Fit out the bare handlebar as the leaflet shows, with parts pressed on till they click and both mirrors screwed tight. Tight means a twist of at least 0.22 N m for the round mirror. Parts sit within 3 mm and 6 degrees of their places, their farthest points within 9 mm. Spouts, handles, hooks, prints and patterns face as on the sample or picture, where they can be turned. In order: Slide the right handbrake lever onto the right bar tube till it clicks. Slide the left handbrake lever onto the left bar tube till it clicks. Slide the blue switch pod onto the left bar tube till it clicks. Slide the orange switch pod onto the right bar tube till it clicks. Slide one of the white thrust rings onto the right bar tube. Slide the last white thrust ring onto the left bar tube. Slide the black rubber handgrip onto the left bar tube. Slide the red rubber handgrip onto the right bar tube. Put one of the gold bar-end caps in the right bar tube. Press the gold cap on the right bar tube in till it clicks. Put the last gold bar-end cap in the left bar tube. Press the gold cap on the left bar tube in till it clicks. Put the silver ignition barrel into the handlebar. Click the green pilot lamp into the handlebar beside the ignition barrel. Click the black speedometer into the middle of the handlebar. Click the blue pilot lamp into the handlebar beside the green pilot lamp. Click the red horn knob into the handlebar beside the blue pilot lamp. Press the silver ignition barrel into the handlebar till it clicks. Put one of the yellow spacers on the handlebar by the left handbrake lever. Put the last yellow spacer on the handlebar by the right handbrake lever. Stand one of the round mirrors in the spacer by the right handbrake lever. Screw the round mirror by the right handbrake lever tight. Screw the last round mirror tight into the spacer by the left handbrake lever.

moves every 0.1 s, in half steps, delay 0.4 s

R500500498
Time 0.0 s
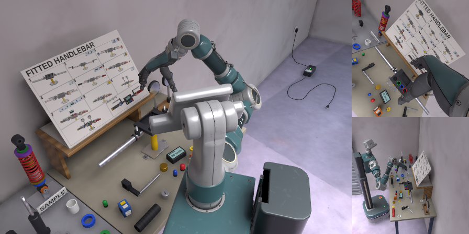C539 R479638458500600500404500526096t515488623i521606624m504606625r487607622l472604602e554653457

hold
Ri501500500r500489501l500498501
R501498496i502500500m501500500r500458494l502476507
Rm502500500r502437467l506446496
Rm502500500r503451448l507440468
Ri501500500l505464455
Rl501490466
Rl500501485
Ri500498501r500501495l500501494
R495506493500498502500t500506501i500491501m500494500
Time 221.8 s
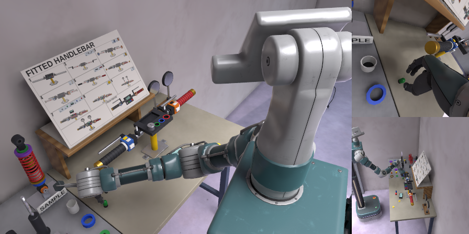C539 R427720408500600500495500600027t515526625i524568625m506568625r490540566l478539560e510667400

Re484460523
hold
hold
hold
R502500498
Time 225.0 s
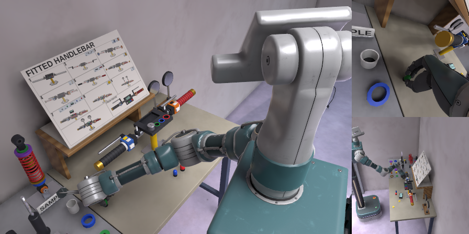C539 R427727408500600500495500600008t515536624i525560625m506560625r490540562l479539556e506659406

R511470441500498498500
R517472432500494498500
R527460432502484500500r500501499l500501499
R538442438502472502500t502516495e516488525
R551418446502458502500i497489496r499501499l500501499e528474546
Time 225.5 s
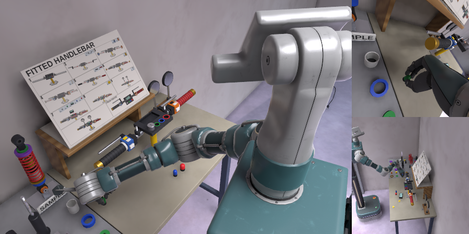C539 R428718401500600500495500600008t514536624i525559626m505559624r490541558l479540553e505657407

R560402448502448502500r499501499l500501499e533464555
R567396445502444502500t502517494e533460553
R569398444500446500500e526460545
R565410443499452496500e514462533
R558424448499460494500
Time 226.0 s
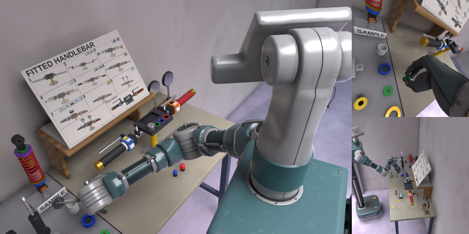C539 R437703385499600501472498596008t514536624i524559626m505559624r490542557l478541551e510653414

R542446459499472494500
R527466472499484496500e496478509
R515484486500492498500e497480508
R505494495
hold
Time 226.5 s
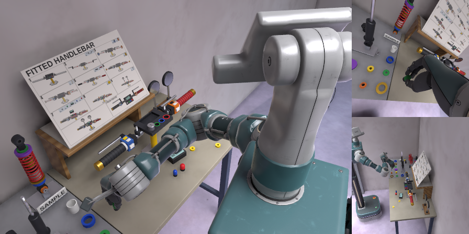C539 R453681372499600501435499576008t514536624i524559626m505559624r490542556l478542551e513645421

hold
hold
hold
B501496500
B501491500
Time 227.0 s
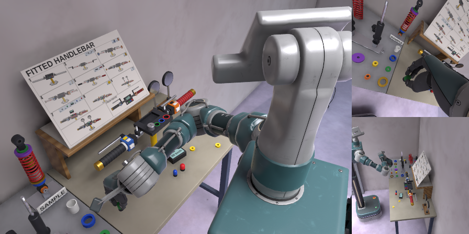C539 R455678370500600501431500573008t514536624i524559626m505559624r490542556l478542551e512643422

B502483500
B503477500
B504470500
B505464500
B505459500
B506455500
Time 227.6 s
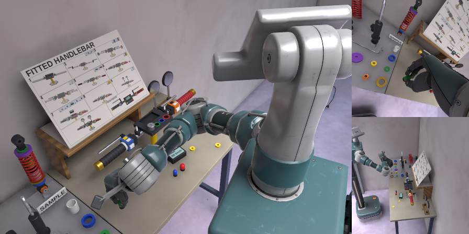C539 R456678374501600501432500573008t514536624i524559626m505559624r490542556l478542551e515643427

B506451500
B507447500
B507445500
B507443500
B507442500
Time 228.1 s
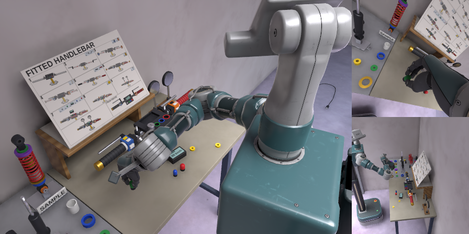C539 R463678393501600501432500573008t514536624i524559626m505559624r490542556l478542551e522643448

B508442500
B508443500
B507445500
B507447500
B507451500
